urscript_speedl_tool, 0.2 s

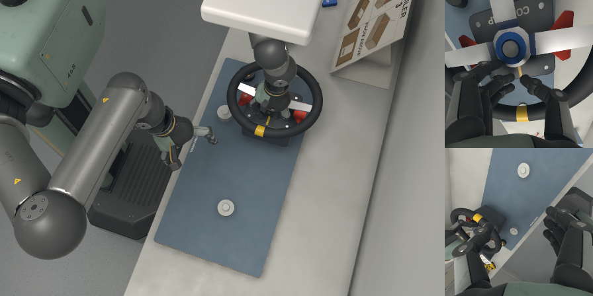R -121 1017 402, 30 95 2, -93 29 -23, 89, tips 0 -54 145, 23 53 147, 0 53 147, -23 53 147. L 79 1122 544, -5 100 2, 81 5 -59, 8, tips 0 11 139, 23 -36 147, 0 -15 144, -23 -14 144. Base. Camera 1283, -4 93 37, 100 5 0

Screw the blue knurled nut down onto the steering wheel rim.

speedl(in_tool([-0.004, -0.010, 0.005, -0.01, 0.01, 0.00]), a=5) # right
rq_move(74) # right
set_thumb([0.000, 0.000, 0.000]) # right
set_index([0.000, 0.000, 0.000]) # right
set_middle([0.000, 0.000, 0.000]) # right
set_ring([0.000, 0.000, 0.000]) # right
speedl(in_tool([0.011, -0.001, 0.006, 0.00, 0.04, 0.59]), a=5) # left
rq_move(255) # left
set_thumb([0.000, -0.020, -0.006]) # left
set_index([0.000, 0.017, -0.004]) # left
set_middle([0.000, 0.011, -0.002]) # left
set_ring([0.000, 0.016, -0.005]) # left
set_base([-0.002, 0.004, 0.01])
